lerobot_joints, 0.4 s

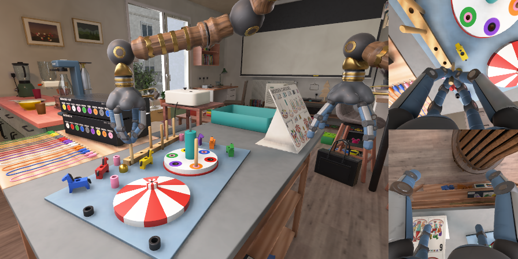R joints 51 -19 -74 118 -20 -111 -75, 408 11 130, 0 0 -100, 0 100 0, 195, tips 0 -110 179, 109 0 179, 0 109 179, -109 0 179. L joints 11 62 101 83 -63 -77 -23, 430 756 116, 0 0 -100, -23 -97 0, 4, tips 0 10 178, 15 0 179, -1 -14 179, -9 1 178. Torso joints 548. Base. Camera -259 548 346, 96 -3 -28, -3 -100 0
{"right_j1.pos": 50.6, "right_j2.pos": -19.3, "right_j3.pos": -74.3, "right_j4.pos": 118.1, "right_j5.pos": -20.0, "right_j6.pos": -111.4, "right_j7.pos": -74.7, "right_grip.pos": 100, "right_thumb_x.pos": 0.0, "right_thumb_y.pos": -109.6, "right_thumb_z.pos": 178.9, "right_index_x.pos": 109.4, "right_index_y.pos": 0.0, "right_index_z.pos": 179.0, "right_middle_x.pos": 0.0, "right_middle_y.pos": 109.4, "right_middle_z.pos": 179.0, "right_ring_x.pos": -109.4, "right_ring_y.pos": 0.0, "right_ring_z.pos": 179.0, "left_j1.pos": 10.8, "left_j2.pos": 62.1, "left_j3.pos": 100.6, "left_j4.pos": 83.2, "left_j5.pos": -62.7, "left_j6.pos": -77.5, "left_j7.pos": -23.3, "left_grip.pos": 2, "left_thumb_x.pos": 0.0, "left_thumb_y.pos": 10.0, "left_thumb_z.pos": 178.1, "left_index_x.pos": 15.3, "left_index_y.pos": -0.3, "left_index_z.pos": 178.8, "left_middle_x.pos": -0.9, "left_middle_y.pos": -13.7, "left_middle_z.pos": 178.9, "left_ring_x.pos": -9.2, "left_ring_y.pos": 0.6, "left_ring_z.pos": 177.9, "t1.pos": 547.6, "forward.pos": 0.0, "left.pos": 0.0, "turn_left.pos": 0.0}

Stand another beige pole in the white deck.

{"right_j1.pos": 50.4, "right_j2.pos": -19.3, "right_j3.pos": -74.0, "right_j4.pos": 118.0, "right_j5.pos": -20.0, "right_j6.pos": -111.2, "right_j7.pos": -74.8, "right_grip.pos": 100, "right_thumb_x.pos": 0.0, "right_thumb_y.pos": -109.6, "right_thumb_z.pos": 178.9, "right_index_x.pos": 109.4, "right_index_y.pos": 0.0, "right_index_z.pos": 179.0, "right_middle_x.pos": 0.0, "right_middle_y.pos": 109.4, "right_middle_z.pos": 179.0, "right_ring_x.pos": -109.4, "right_ring_y.pos": 0.0, "right_ring_z.pos": 179.0, "left_j1.pos": 5.4, "left_j2.pos": 65.1, "left_j3.pos": 100.5, "left_j4.pos": 93.8, "left_j5.pos": -64.1, "left_j6.pos": -82.1, "left_j7.pos": -26.8, "left_grip.pos": 0, "left_thumb_x.pos": 0.0, "left_thumb_y.pos": -13.3, "left_thumb_z.pos": 162.6, "left_index_x.pos": -19.2, "left_index_y.pos": 0.2, "left_index_z.pos": 154.1, "left_middle_x.pos": 0.1, "left_middle_y.pos": 21.4, "left_middle_z.pos": 152.9, "left_ring_x.pos": 20.8, "left_ring_y.pos": -0.4, "left_ring_z.pos": 154.0, "t1.pos": 548.8, "forward.pos": 0.0, "left.pos": 0.0, "turn_left.pos": 0.0}
